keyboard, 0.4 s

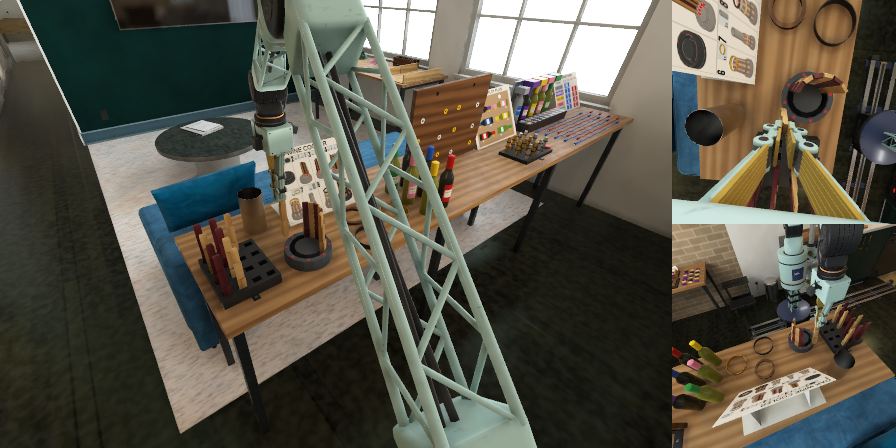R -188 569 941, 0 100 0, 55 0 -84, 8. Base. Camera 810, 0 59 80, 100 0 0

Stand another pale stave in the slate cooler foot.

> d41 f7 w11 e3 x8
